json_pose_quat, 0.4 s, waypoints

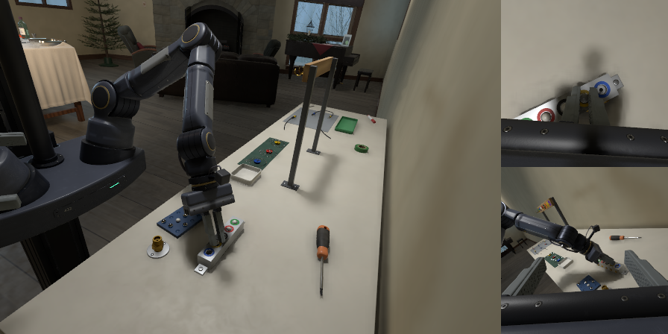R 362 -217 279, 57 82 -7, 75 -55 -36, 110. L 566 20 46, 45 -26 -85, -51 -86 0, 11. Camera 797 -365 493, -34 80 -49, 89 44 9
{"right": {"position": [0.362, -0.217, 0.279], "rotation": [0.420, -0.699, -0.215, -0.537], "gripper": 0.110}, "left": {"position": [0.566, 0.020, 0.046], "rotation": [0.072, 0.929, -0.252, 0.260], "gripper": 0.011}}

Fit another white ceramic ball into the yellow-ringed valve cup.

{"right": {"rotation": [0.419, -0.699, -0.216, -0.538]}, "left": {"position": [0.566, 0.020, 0.045], "rotation": [0.072, 0.929, -0.252, 0.259], "gripper": 0.026}}
